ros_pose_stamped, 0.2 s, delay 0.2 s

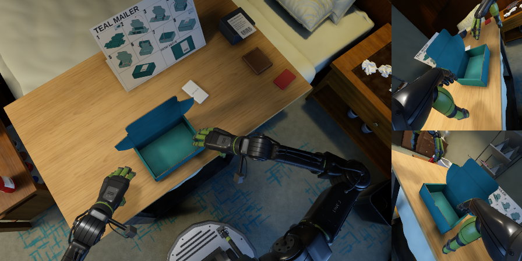R 434 -254 141, 18 11 -98, 83 52 21, 96, tips 15 -10 124, 21 103 125, 4 104 125, -13 105 122, -28 103 103. L 479 52 166, 12 -13 -99, -61 77 -17, 80, tips 15 1 125, 21 -94 125, 4 -94 125, -13 -94 122, -27 -93 108. Base. Camera 264 -67 1125, 25 -18 -95, -58 -81 1
right_pose: {position: {x: 0.4337, y: -0.2535, z: 0.1406}, orientation: {x: 0.483, y: 0.869, z: 0.094, w: 0.052}}
right_gripper: {position: 0.0960}
right_thumb: {thumb_x: 0.0153, thumb_y: -0.0103, thumb_z: 0.1236}
right_index: {index_x: 0.0210, index_y: 0.1028, index_z: 0.1252}
right_middle: {middle_x: 0.0041, middle_y: 0.1040, middle_z: 0.1253}
right_ring: {ring_x: -0.0127, ring_y: 0.1051, ring_z: 0.1219}
right_little: {little_x: -0.0275, little_y: 0.1026, little_z: 0.1032}
left_pose: {position: {x: 0.4793, y: 0.0520, z: 0.1656}, orientation: {x: -0.327, y: 0.941, z: -0.079, w: 0.035}}
left_gripper: {position: 0.0803}
left_thumb: {thumb_x: 0.0149, thumb_y: 0.0009, thumb_z: 0.1246}
left_index: {index_x: 0.0207, index_y: -0.0944, index_z: 0.1252}
left_middle: {middle_x: 0.0040, middle_y: -0.0944, middle_z: 0.1249}
left_ring: {ring_x: -0.0128, ring_y: -0.0943, ring_z: 0.1221}
left_little: {little_x: -0.0269, little_y: -0.0930, little_z: 0.1077}
base: {forward: 0.0000, left: 0.0000, turn_left: 0.000}

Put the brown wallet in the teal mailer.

right_pose: {position: {x: 0.4306, y: -0.2512, z: 0.1405}, orientation: {x: 0.496, y: 0.861, z: 0.096, w: 0.052}}
right_gripper: {position: 0.0955}
right_thumb: {thumb_x: 0.0159, thumb_y: -0.0106, thumb_z: 0.1239}
right_index: {index_x: 0.0210, index_y: 0.1037, index_z: 0.1251}
right_ring: {ring_x: -0.0127, ring_y: 0.1052, ring_z: 0.1219}
right_little: {little_x: -0.0276, little_y: 0.1031, little_z: 0.1024}
left_pose: {position: {x: 0.4796, y: 0.0520, z: 0.1654}, orientation: {x: -0.327, y: 0.941, z: -0.079, w: 0.035}}
left_gripper: {position: 0.0807}
left_thumb: {thumb_x: 0.0150, thumb_y: 0.0012, thumb_z: 0.1244}
left_middle: {middle_x: 0.0040, middle_y: -0.0945, middle_z: 0.1248}
left_ring: {ring_x: -0.0128, ring_y: -0.0945, ring_z: 0.1221}
left_little: {little_x: -0.0275, little_y: -0.0953, little_z: 0.1069}
base: {forward: 0.0000, left: -0.0001, turn_left: 0.000}
